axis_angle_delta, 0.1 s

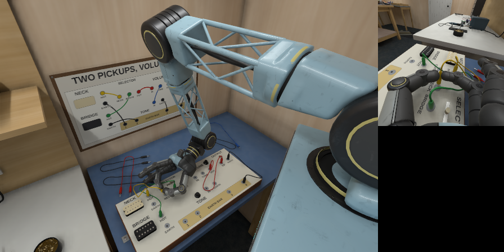R 520 -3 76, 11 93 -34, 99 -10 5, 2, tips 0 -15 158, 30 94 176, 0 10 160, -30 94 176. Base. Camera 182 341 724, 44 -68 -59, -84 -55 2

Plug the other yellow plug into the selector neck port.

position: -0.2 -0.8 0.0; rotation: -0.98 0.05 -0.18 2.7; gripper: 0.0; thumb: 0.0 0.8 -0.5; index: 0.0 0.0 0.0; middle: 0.0 -1.3 -0.8; ring: 0.0 0.0 0.0
base: 0.0 0.0 0.0
